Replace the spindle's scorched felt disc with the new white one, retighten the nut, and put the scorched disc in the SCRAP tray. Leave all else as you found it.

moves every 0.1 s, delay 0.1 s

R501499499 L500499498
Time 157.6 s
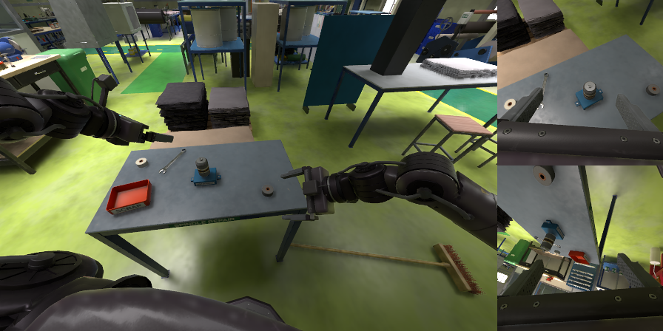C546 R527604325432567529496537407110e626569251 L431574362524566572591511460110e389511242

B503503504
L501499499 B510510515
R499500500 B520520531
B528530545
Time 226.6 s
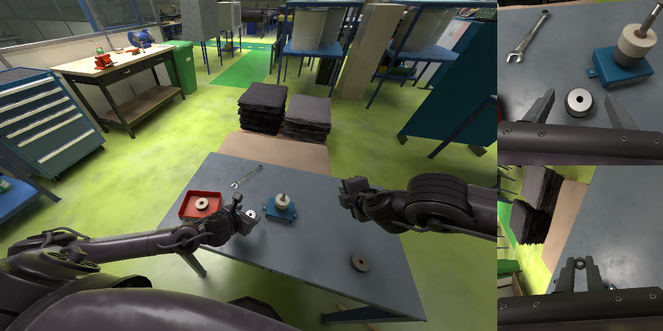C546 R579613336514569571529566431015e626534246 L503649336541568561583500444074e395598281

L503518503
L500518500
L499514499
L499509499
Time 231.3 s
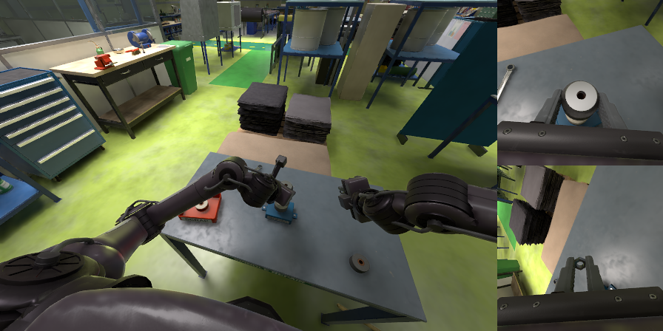C546 R579613336514569571529566431015e626534245 L535621345551568553572500431053e429607304

L499500499
hold
hold
L499502499
L498504499
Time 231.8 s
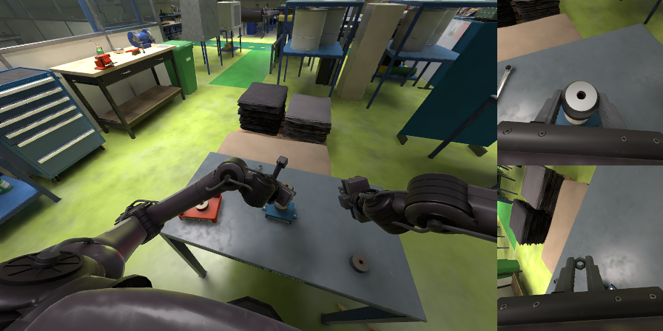C546 R579613336514569572529566431015e626534245 L535621345551568553572500430053e429606304

L498506499
L499507499
L499508499
L499509499
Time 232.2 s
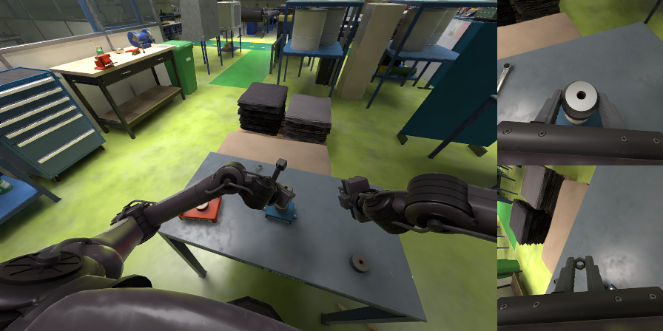C546 R579613336514569571529566431015e626534245 L535625345551568553572500430053e426606303

L498512499
L498515499
L499515499
L499513499
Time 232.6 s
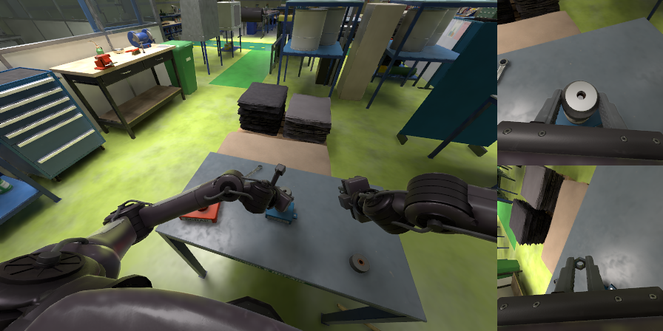C546 R579613336514569571529566431015e626534245 L535631345551568553572500430053e422605303

L499509499
L499506499
L499503499
hold
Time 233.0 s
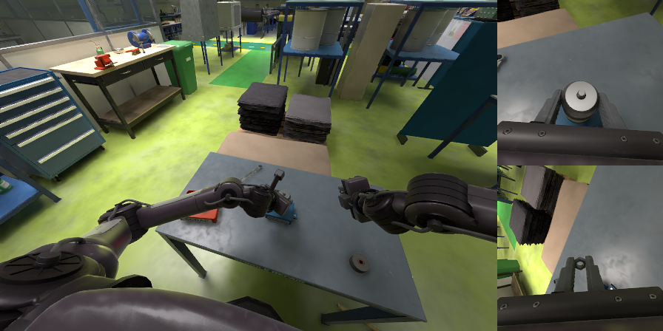C546 R579613336514569571529566431015e626534245 L535635345551568553572500430053e421604303

hold
R495500500498499500500 L499500499500500500519
R490501501496498500500
R482502503492496500500 L496498496
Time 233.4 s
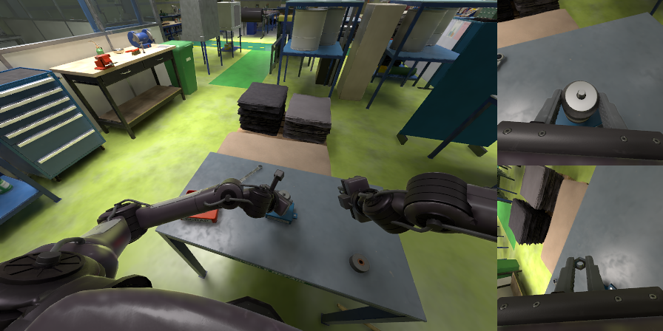C546 R578613337513570570530565430015e625533248 L535635345551568553572500431053e420604303

R475504504488494500500 L492494492
R471504503485494500500 L484487485500499500500
R468502502484494499500 L475481481e485501489
R468502503485493499500 L468481490501499499500e479496489
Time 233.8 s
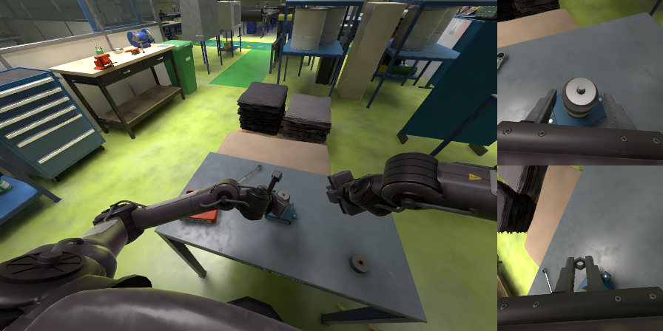C546 R567615338508582556536550422015e616527261 L531631340551568553572500431072e416604299

R470504504485493500500 L463482503e473488492
R471505505484493501500 L461485515500499500500
R471504505484493501500 L460487522500498500500
R471504504485493500500 L460487524
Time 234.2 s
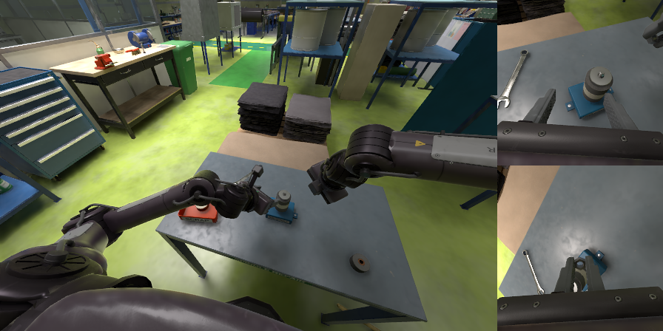C546 R554617341503593536545531416015e605525274 L515624343550567555574500432072e403595296

R470503504485493500500 L460487524501499500500
R469505503485494500500 L460487524501499499500
R470506503486494500500 L461487524
R477507502487494500500 L465488522501499500500
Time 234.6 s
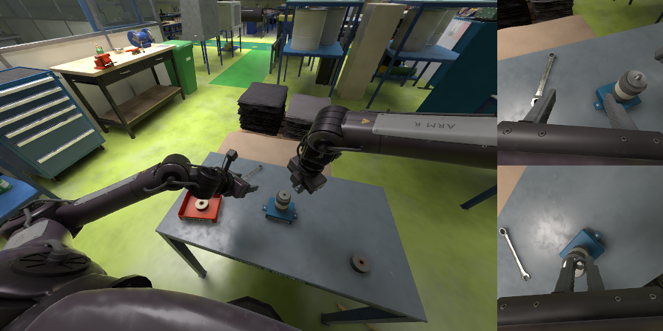C546 R543619342501599516552513416015e593526283 L499619353550566556575500433072e392584292

R486508501490495500500 L471490518
R494509499494497501500 L481493512500499500500
R499509498 L489495506
R501505498 L496497502
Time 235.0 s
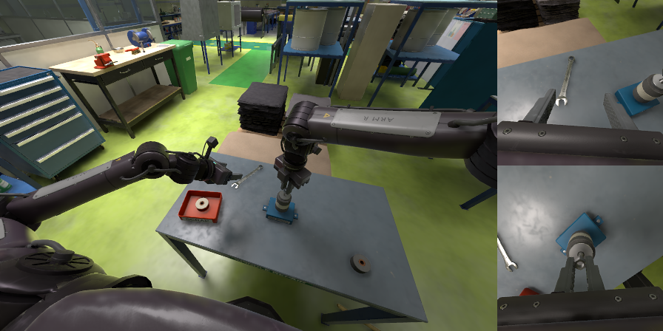C546 R535623343500600500558500419015e582529289 L486615361550566557575500434072e385572286

hold
R500500499
hold
hold
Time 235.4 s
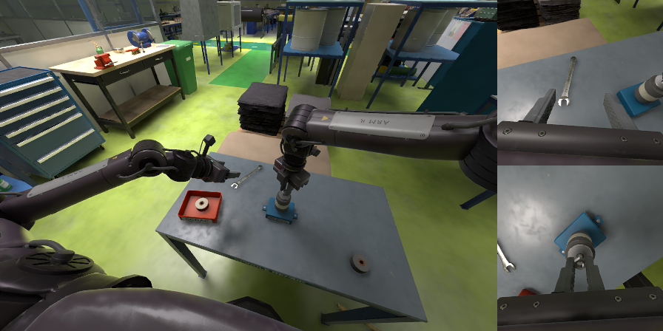C546 R535624343500600500558500419015e582530290 L485615362550566557575500434072e384571286

R502501499
R502502499
R502503499
R501503499
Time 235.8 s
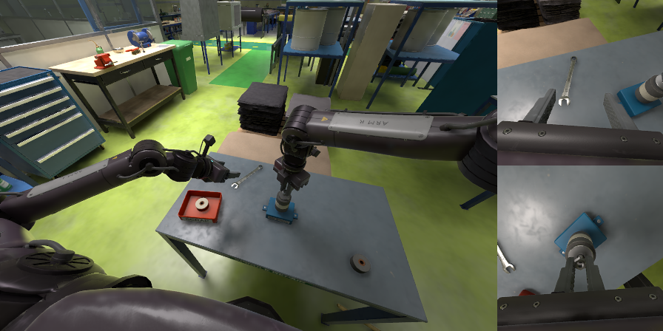C546 R535625343499600500558500419015e582530290 L485615362549566557575500434072e384571286

R500504499
R500504498 L500499499
R501503499
R500503499
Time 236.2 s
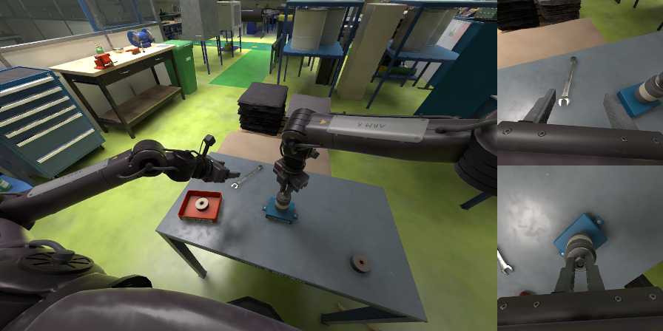C546 R535627343500600500558500419015e582531290 L485615362549566557575500434072e384571286

hold
R501500499
hold
hold
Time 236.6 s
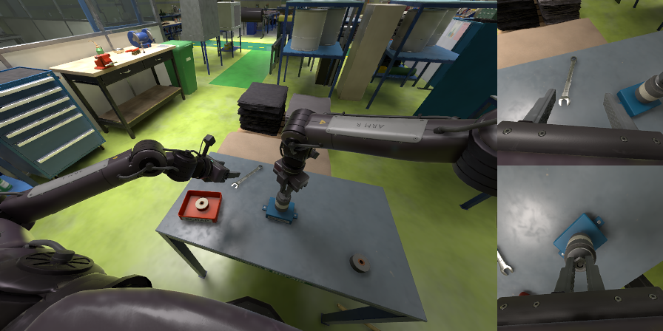C546 R535627344500600500558500419015e582531290 L485615362549566557575500434072e384571287

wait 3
R500500499
R500500499501504500500
R500500499501523500500
R500500499500542500500
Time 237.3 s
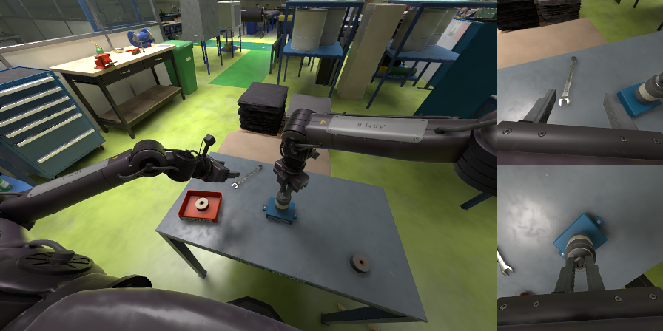C546 R535627343500600500552500415015e582532291 L485615362549566557575500434072e384571287

R500500499500551500500e500507502
R500500499500553500500e498501501
R500500499500553500500e498501501
R500500500500553500500e497503502
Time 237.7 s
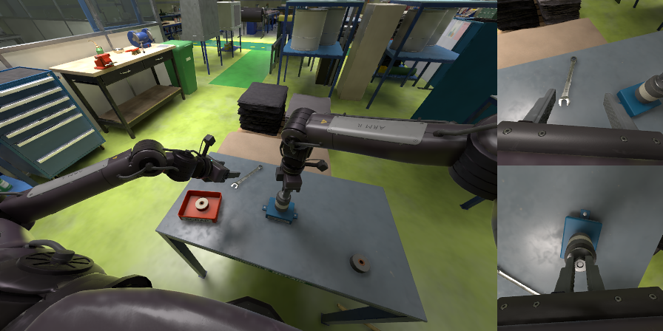C546 R535627343500600500479500402015e583534291 L485615362549566557575500434072e384571287

R500500500500553500500e497502502
R500500500501553500500e497500501
R500500500501553500500e498502501
R500500500500553500500e497500501
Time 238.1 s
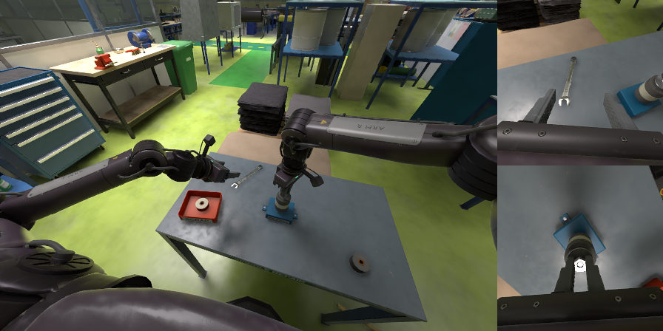C546 R535627343500600500415500447015e583534291 L485615362549566557576500434072e384572287

R500500500500553500500e497499501
R500500500501553500500e497501502
R500500500500553500500e498504502
R500500500500553500500e497503502
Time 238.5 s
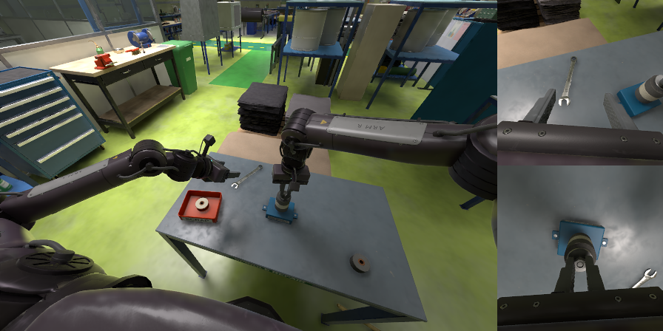C546 R535627343500600500403500525015e583535291 L485615362549566557575500434072e384572287

R501500500501553500500e497500501
R501500500500553500500e497500501
R501500500500553500500e497500501
R501500500500553500500
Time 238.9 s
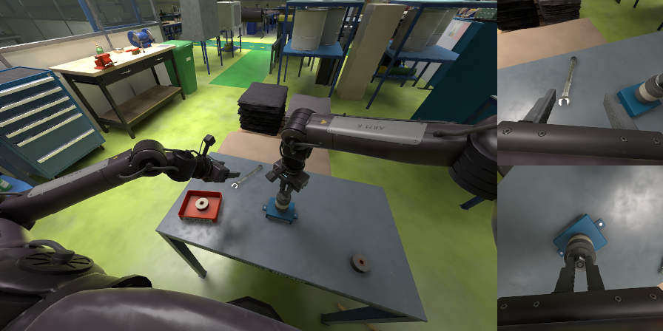C546 R535627343500600500451500587015e583534291 L485615362549566557575500434072e384571287

R501500500500553500500e497502502
R501500499500553500500e497499501
R501500499500553500500e497500501
R501500499500553500500e497500501
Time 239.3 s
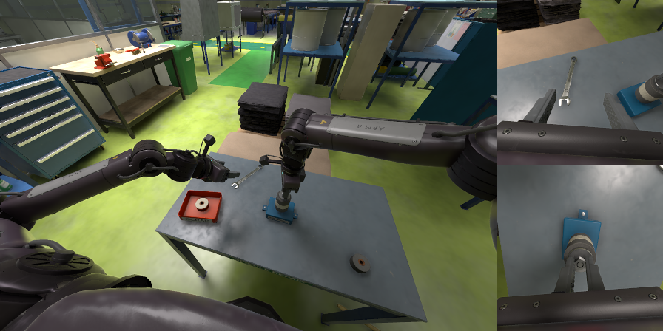C546 R535627343500600500528500596015e583534291 L485615362549566557575500434072e384572287

R501500499500553500500e497502502
R501500498500553500500e497502502
R501500498500552500500e497503502
R500501498500549500511e498505502
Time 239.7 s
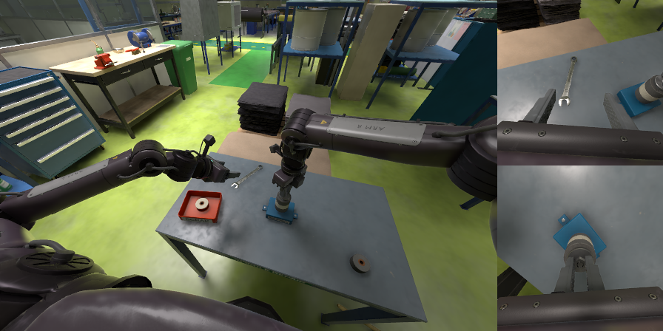C546 R535627343500600500589500546015e583535291 L485615362549566557575500434072e384571286

R500500498500531500500
R500500498500511500500
R500500498500502500500
hold
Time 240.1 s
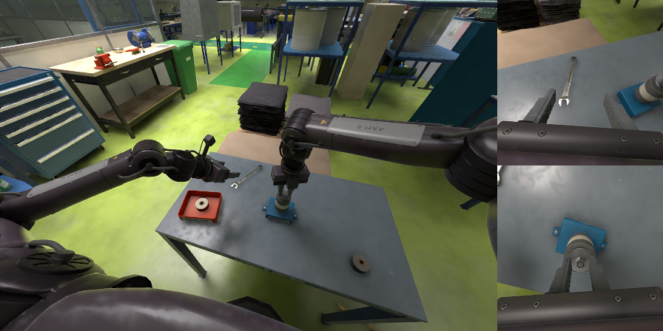C546 R535628343500600500600500509026e583536291 L485615362549566557575500434072e384571286

hold
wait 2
R501500499500478500500e494493500
R501500499500455500500
R500498498500447500500
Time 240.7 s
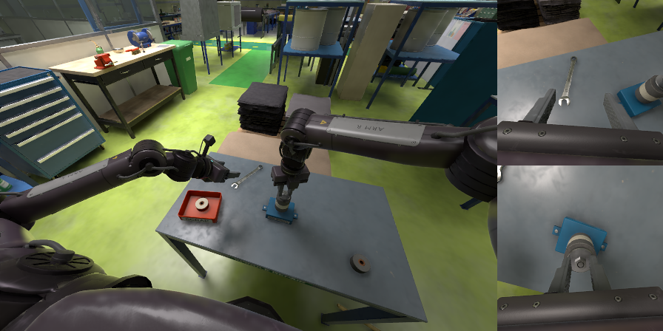C546 R535628343500600500595500532026e582533291 L485615362549566557575500434072e384571286

R500498498500448500500e491486499
R501499499500448500500
R501500499500447500500
R501500499500447500500e489487498
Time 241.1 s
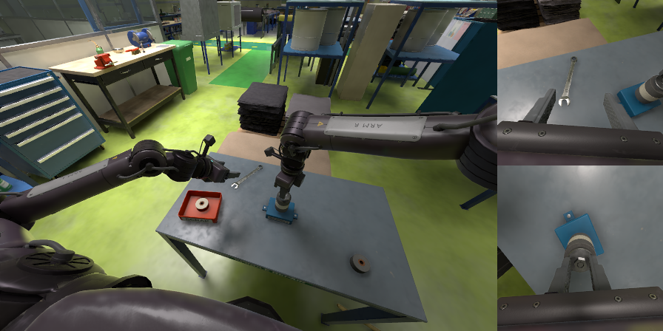C546 R535628343500600500543500590026e579527290 L485615362549566557575500434072e384571286

R501499498500447500500
R500498498500448500500
R501499498500448500500
R501499499500447500500e497499500
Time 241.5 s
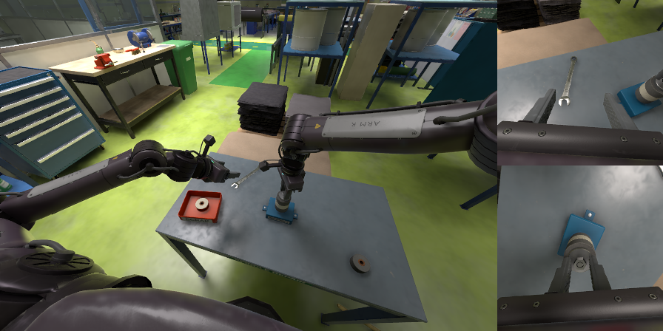C546 R535628343501600500465500593026e574521288 L485615362549566557575500434072e384571286

R501499499500447501500e500503501
R501500499500448501500e499502501
R501499499501448500500e499502501
R500499498501448500500e499503502
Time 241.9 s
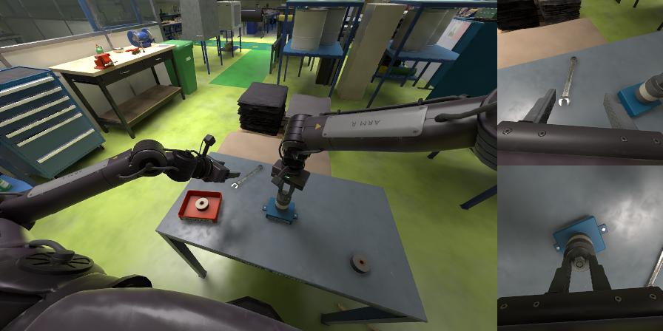C546 R535627343500600500408500539026e575521288 L485615362549566557575500434072e384571286

R500499498500447500500e497500501
R501499499500447500500e496500501
R501499499500447500500e498501501
R501499498500448500500e498501501
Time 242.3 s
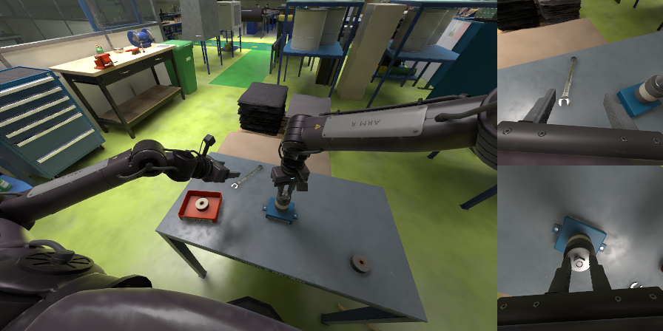C546 R535627343500600500408500461026e575521288 L485615362549566557575500434072e384571286

R501499498500448500500e498501501
R501500499500447500500e499503502
R500499499500447500500e499503502
R500499499500447500500e498501501
